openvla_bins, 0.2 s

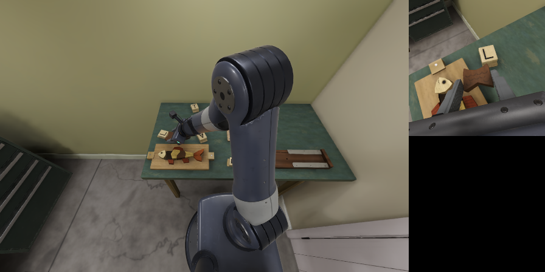R -161 0 717, -62 21 76, 29 -84 46, 51. Base. Camera 673, 0 -58 -81

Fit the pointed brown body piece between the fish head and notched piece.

127 153 116 119 101 97 87 128 128 128
